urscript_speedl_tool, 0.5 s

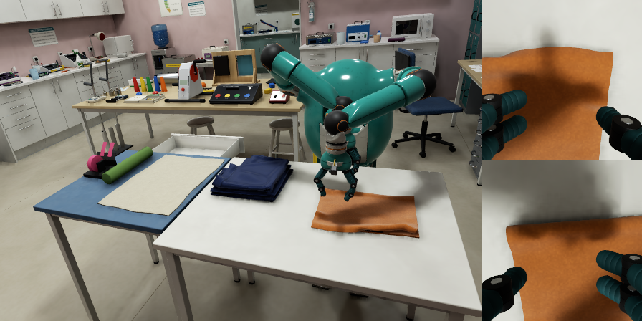R 311 562 1074, 2 100 0, 93 -1 -38, 56, tips 0 -37 146, 12 36 147, -12 36 147. L 245 559 908, 0 100 -1, -93 0 37, 56, tips 0 37 146, 12 -36 147, -12 -36 147. Base. Camera 1476, -4 41 91, 99 10 0

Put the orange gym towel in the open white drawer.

speedl(in_tool([0.001, 0.098, 0.066, -0.03, 0.00, 0.00]), a=5) # right
rq_move(143) # right
set_thumb([0.000, 0.000, 0.000]) # right
set_index([0.000, 0.000, 0.000]) # right
set_middle([0.000, 0.000, 0.000]) # right
speedl(in_tool([-0.008, -0.103, 0.064, 0.03, 0.00, 0.00]), a=5) # left
rq_move(143) # left
set_thumb([0.000, 0.000, 0.000]) # left
set_index([0.000, 0.000, 0.000]) # left
set_middle([0.000, 0.000, 0.000]) # left
set_base([0.000, 0.000, 0.000])
